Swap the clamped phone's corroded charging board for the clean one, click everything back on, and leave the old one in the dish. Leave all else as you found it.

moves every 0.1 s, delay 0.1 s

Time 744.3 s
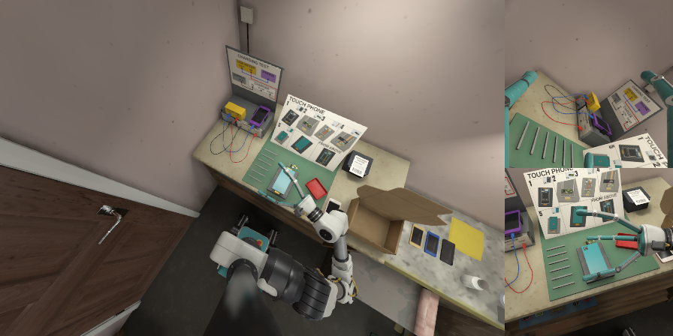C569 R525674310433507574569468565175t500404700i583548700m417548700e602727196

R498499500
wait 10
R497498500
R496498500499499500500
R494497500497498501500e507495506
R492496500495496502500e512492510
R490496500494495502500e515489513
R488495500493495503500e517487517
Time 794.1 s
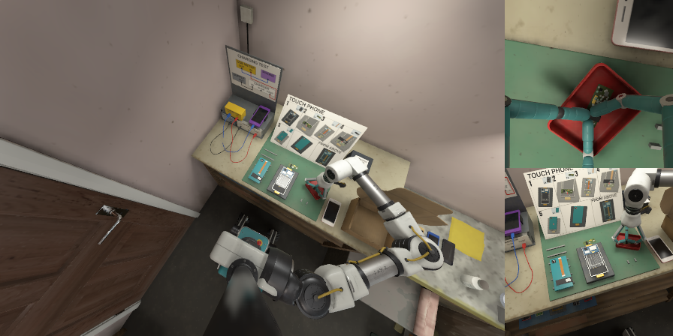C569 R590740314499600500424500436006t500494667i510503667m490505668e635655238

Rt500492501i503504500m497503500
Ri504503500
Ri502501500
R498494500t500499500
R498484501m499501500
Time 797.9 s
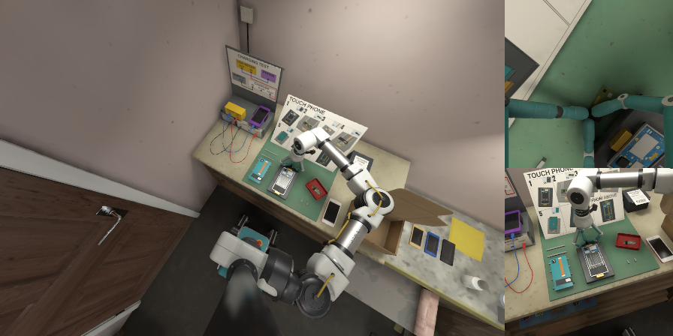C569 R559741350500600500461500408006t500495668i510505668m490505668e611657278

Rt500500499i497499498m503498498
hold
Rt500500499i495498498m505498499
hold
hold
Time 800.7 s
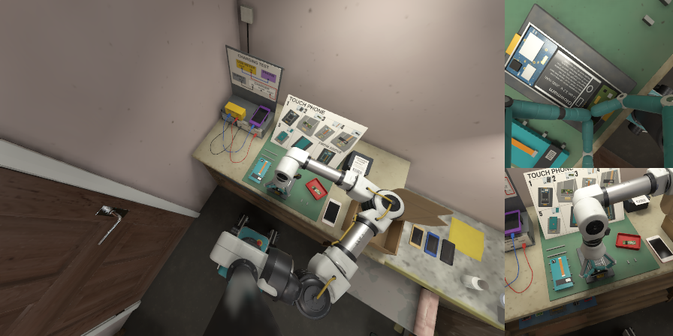C569 R535731312500600500461500408004t500496666i510504668m490504668e615651275

R498502499500505500500
R498503499500505500500
R498502499500504500500
hold
hold
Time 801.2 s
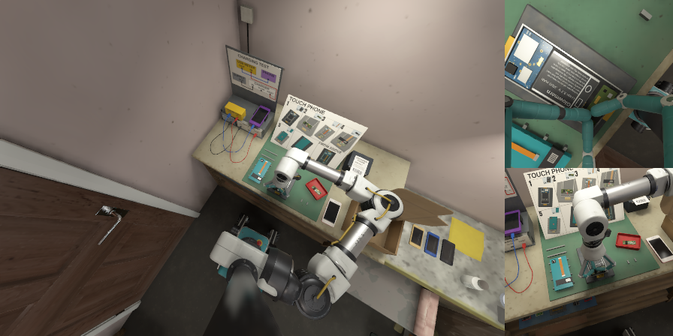C569 R535732312500600500456500410004t500496666i510504668m490504668e614652276

hold
R499499499
R499500499500501500500
R500501499
R500502499e503499497
R499503499
hold
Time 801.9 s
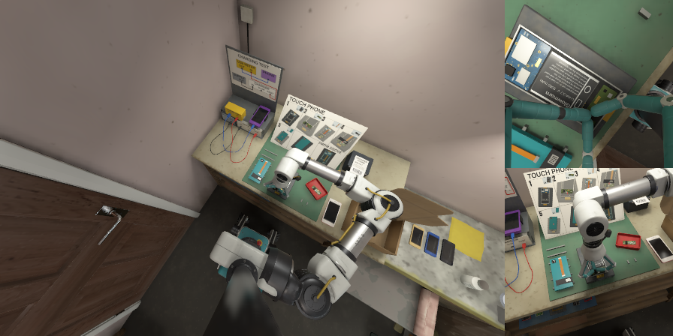C569 R535733312500600500455500411004t500496666i510504668m490504668e615652275

hold
hold
hold
Rt500497500i497500498m503500498
Rt500492501i500502499m499502499
Rt500490501i503503499m497504500
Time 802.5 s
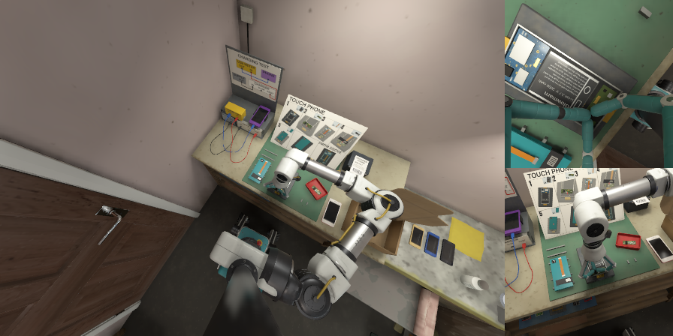C569 R535734312500600500455500411006t500493667i510504668m490504667e615652275

Rt500492501i503504500
hold
R499498500i501501500
R499495500
R499491500
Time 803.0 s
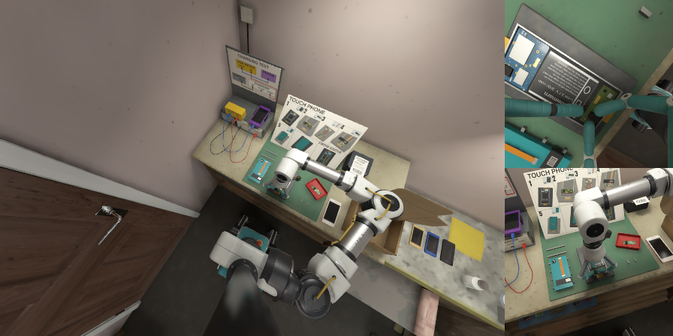C569 R535733312500600500455500411017t500485668i513508667m488507668e615652275

hold
R499494499
hold
hold
hold
R496493508501501500500t500497500i502501500m497501500
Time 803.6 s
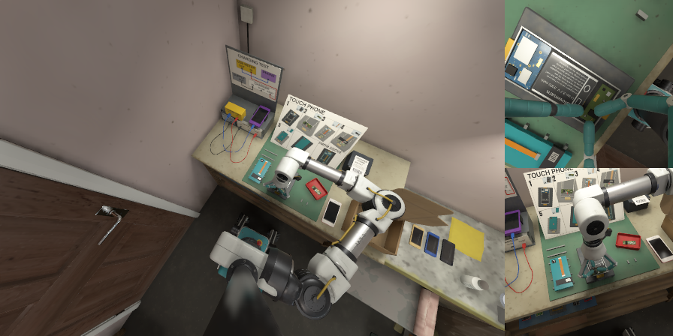C569 R535731312500600500455500411017t500485668i513508667m488507668e615651275

R493489518i503502500m496502500
R487491535t500497500
R482497550500502500500m499501500
R478504560
R476507565500503500500
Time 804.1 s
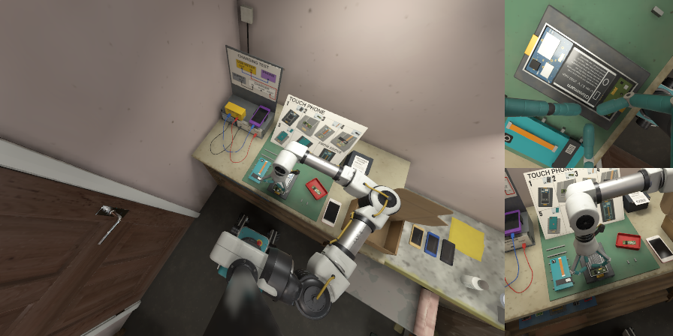C569 R531729323500600500454500411024t500482668i516509667m484509668e607651283

R476507566
R477508563501503499500
R481510553
R486513539
R492510523502501500500
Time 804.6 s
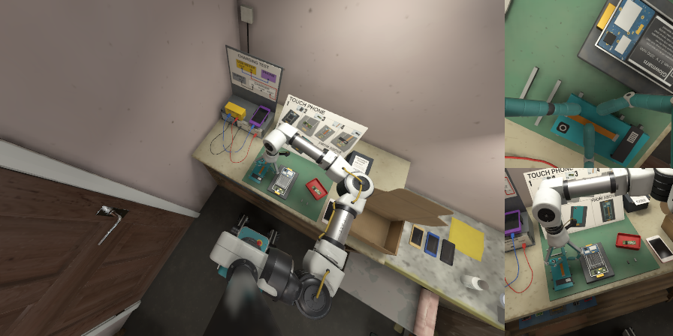C569 R523733348500600499451499413024t500482668i516509667m484509668e591654294

hold
R498501503
hold
hold
R499501500
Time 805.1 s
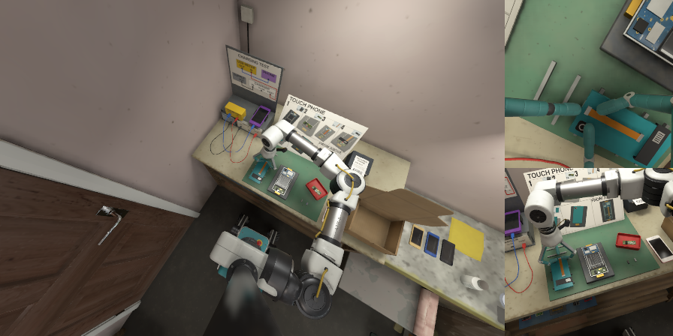C569 R521735352500600500450500413024t500482668i516509667m484509668e590655295

R498503500500499500500
R498505500
R498506499
R498506499
hold
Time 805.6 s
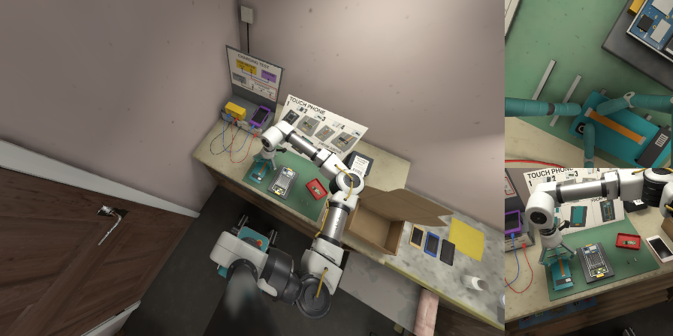C569 R521737352500600500451500413024t500482668i516509667m484509668e589656295

hold
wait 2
Rt500505500i496498500m504498500
Ri496497500m504497500
Rt500505500i496497500m504497500
Rt500505500i496497500m504497500
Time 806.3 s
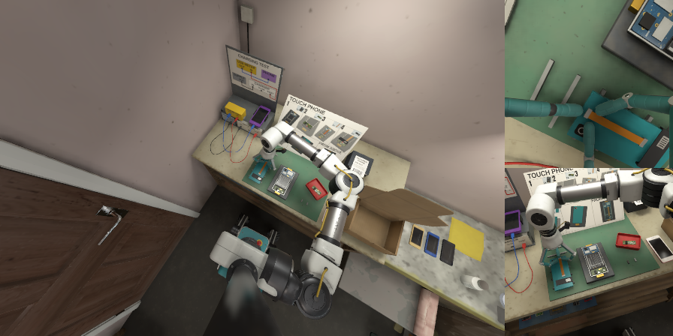C569 R521738352500600500451500413016t500486668i513507667m488507668e589656295

Rt500505500i496498500m505498500
Rt500505500i496498500m505498500
Rt500501499i499500499m501500499
Rt500503497i496498497m504498497
Rt500504496i494497496m505498496
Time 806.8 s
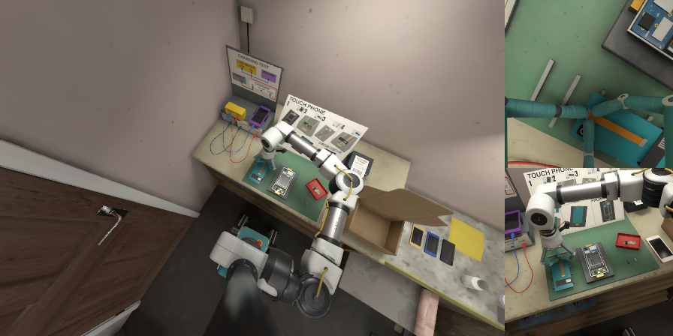C569 R521738352500600500451500413008t500491668i510505667m490505668e589656295

Rt500503498
Ri495498498
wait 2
R500493499
R504487496
R516483486
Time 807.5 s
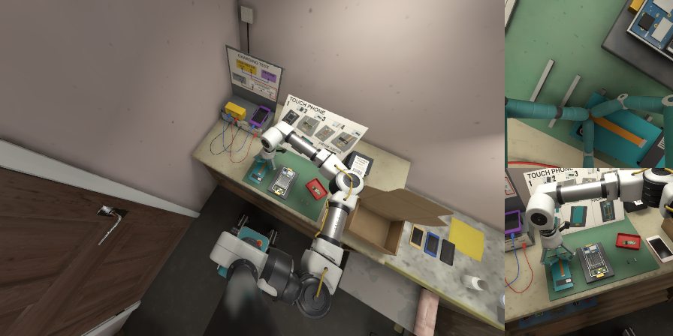C569 R521736352500600500451500413006t500493665i510505667m491504667e590655295

R530484475
R544487464
R551488459
R553489456499500500500e552491456
R551490457
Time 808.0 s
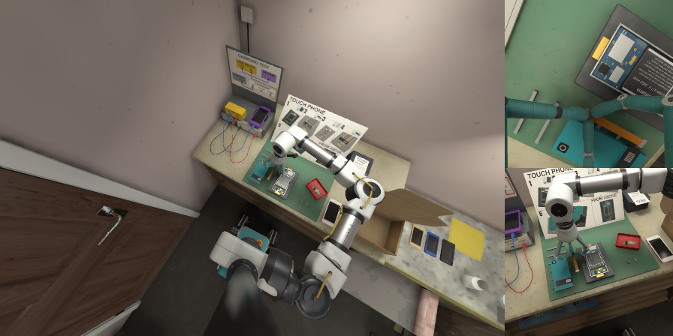C569 R538731339500600501451501413006t500493665i510505667m491504667e607652283

R543496463
R532501472
R519503483
hold
Rm505498498
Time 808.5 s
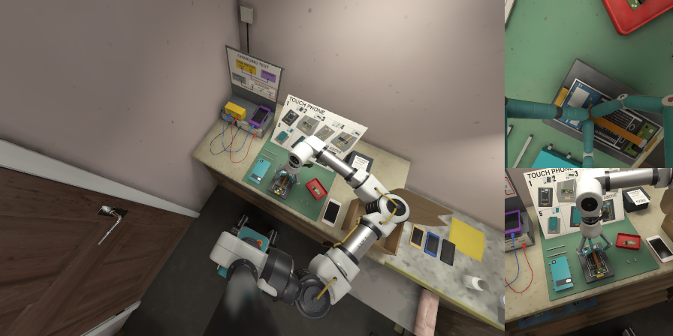C569 R550731329500600500451500413006t500493665i510505667m491504667e618651272

hold
hold
R499502500
R499504499
R499506499
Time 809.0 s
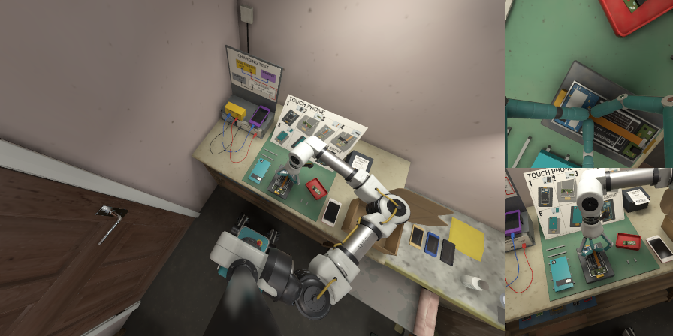C569 R550732329500600500451500413006t500493665i510505667m491504667e618651272

R498506499
hold
hold
R499500500
hold
hold
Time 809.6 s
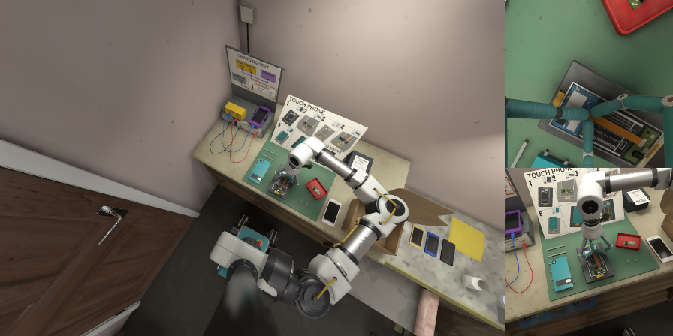C569 R550734329500600500451500413006t500493665i510505667m491504667e618652272

hold
Ri496499498m503499498
Rt500501500i499500500m501500500
Rt500499500i501500500m499500500
Rt500498500i501501500m499501500
Rt500497500i502501500m498501500
Rt500497500i503502500m497502500
Rt500493501i505503500m495503500
Rt500493501i503503500m496503500
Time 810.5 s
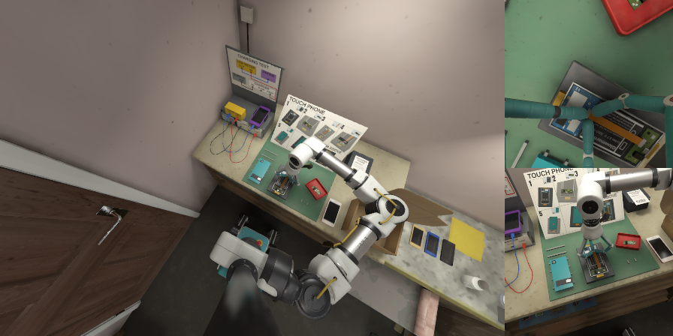C569 R550734329500600500451500413012t500490666i512506667m488506667e618652271

Rt500495501i502502500
Rt500498501
Rt500499501
R499495499
R499492499
hold
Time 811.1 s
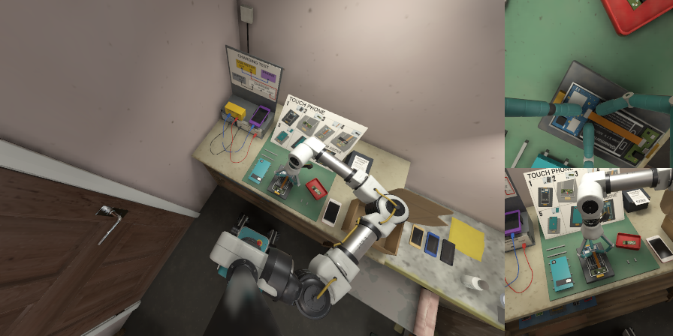C569 R551733328500600500451500413022t500483667i515509667m485508667e618652271

hold
R498497500
hold
hold
hold
